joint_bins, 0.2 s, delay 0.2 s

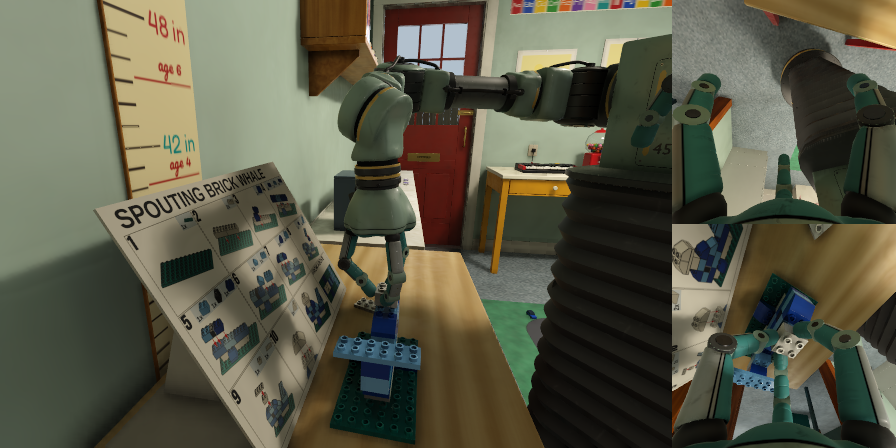R joints 94 30 -104 86 -109 93 66, 542 -153 109, -6 4 -100, -77 63 8, 24, tips 0 -15 142, 22 8 145, -20 7 145. L joints 106 31 -71 125 -110 130 -32, 345 114 325, 0 0 -100, 10 -100 0, 142, tips 0 82 147, 71 -41 147, -71 -41 147. Torso joints 322. Base. Camera 806 230 334, -43 -86 -27, -90 44 0

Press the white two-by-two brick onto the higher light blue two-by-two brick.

125 128 129 123 132 128 120 15 128 128 128 128 128 128 128 128 128 128 128 128 128 128 128 128 255 128 128 128 128 128 128 128 128 128 128 128 128 128
